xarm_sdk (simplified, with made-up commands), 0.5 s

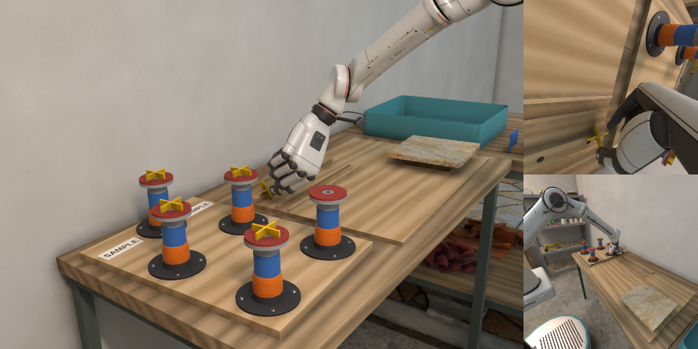R 832 -15 896, 81 -8 -58, -32 77 -55, 21, tips 21 37 177, 22 96 178, 9 62 106, -14 57 94, -30 56 84. Base. Camera 241 1080 1355, 47 -81 -34, -87 -49 -4
arm.set_servo_cartesian([831.9, -14.7, 896.2, -136.4, 36.8, -127.5])
arm.set_gripper_position(132)
arm.move_thumb(21.4, 36.7, 176.8)
arm.move_index(21.8, 96.1, 177.8)
arm.move_middle(8.8, 62.3, 105.6)
arm.move_ring(-13.7, 56.6, 93.8)
arm.move_little(-30.5, 55.6, 84.4)
base.move(0.0, 0.0, 0.0)

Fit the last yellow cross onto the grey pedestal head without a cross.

arm.set_servo_cartesian([853.6, -15.8, 866.7, -136.9, 35.8, -127.8])
arm.set_gripper_position(134)
arm.move_thumb(21.5, 36.6, 176.8)
arm.move_index(21.5, 96.5, 177.8)
arm.move_middle(8.3, 62.2, 105.1)
arm.move_ring(-13.8, 56.6, 93.9)
arm.move_little(-30.3, 55.6, 84.4)
